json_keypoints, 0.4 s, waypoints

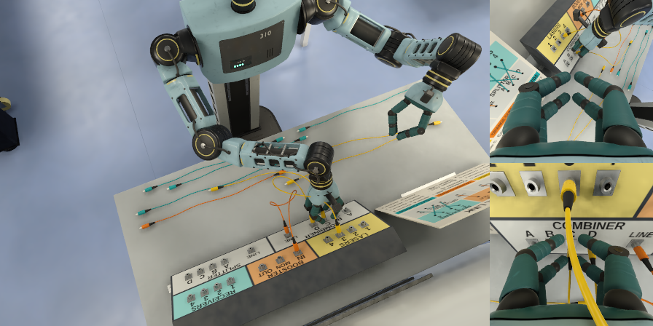R 611 26 101, 44 3 -90, 2 -100 -2, 18, tips 19 -17 131, 19 17 131, -19 11 128, -19 -13 129. L 525 239 300, 35 -61 -71, -87 -50 0, 4, tips 19 11 130, 19 -9 129, -19 -9 129, -19 9 129. Base. Camera 767 -259 1075, -37 12 -92, 37 93 -3
{"right": {"points": [557.6, 22.5, 208.6, 610.5, 45.2, 101.6, 611.3, 6.7, 100.7], "thumb": [18.6, -17.4, 131.0], "index": [18.6, 17.3, 131.0], "middle": [-18.6, 10.8, 128.4], "ring": [-18.6, -13.2, 129.4]}, "left": {"points": [482.4, 312.7, 384.3, 514.2, 233.0, 299.6, 535.1, 245.0, 299.6], "thumb": [18.6, 11.5, 129.8], "index": [18.6, -8.9, 128.8], "middle": [-18.6, -9.4, 128.9], "ring": [-18.6, 9.3, 128.8]}, "base": [0.0, 0.0, 0.000]}

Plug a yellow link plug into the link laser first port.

{"right": {"points": [530.4, 52.3, 254.6, 583.1, 74.8, 147.4, 583.8, 35.8, 146.6], "thumb": [18.6, -17.2, 130.9], "index": [18.6, 17.7, 130.9], "middle": [-18.6, 14.9, 130.4], "ring": [-18.6, -16.2, 130.4]}, "left": {"points": [481.9, 312.8, 384.4, 509.3, 230.5, 299.7, 538.9, 247.5, 299.7], "thumb": [18.6, 15.3, 131.1], "index": [18.6, -15.1, 131.3], "middle": [-18.6, -15.3, 131.3], "ring": [-18.6, 15.1, 131.2]}, "base": [0.0, -0.1, 0.000]}
